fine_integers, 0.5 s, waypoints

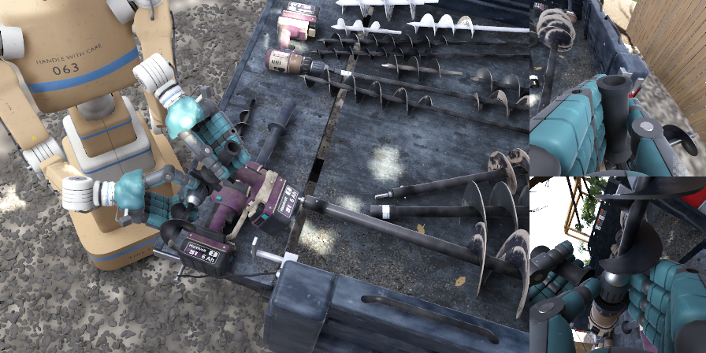R 636 103 309, 40 91 -13, 31 -27 -91, 42, tips 0 -38 180, 43 30 184, 14 30 184, -14 30 184, -43 30 184. L 642 200 411, 87 26 -42, 42 -84 34, 21, tips 0 23 194, 43 -24 197, 14 -24 197, -14 -24 197, -43 -24 197. Camera 1325 -66 1581, -44 25 -86, 45 89 2
63616,10269,30884,-17429,71,-6076,4232,0,-3834,17957,4273,2978,18375,1424,2985,18377,-1424,2974,18374,-4273,2974,18374,64172,19973,41059,24595,8739,16569,2126,0,2274,19383,4273,-2431,19688,1424,-2440,19689,-1425,-2431,19688,-4273,-2426,19687

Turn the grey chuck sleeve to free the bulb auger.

63562,10299,30903,-17481,16,-6155,6086,0,-4788,17979,4273,4099,18346,1424,4149,18346,-1424,4099,18346,-4273,4099,18346,64070,19922,42052,24682,8564,16970,671,0,-6875,13683,4273,3487,17327,1424,3515,17324,-1424,3429,17322,-4273,3459,17320
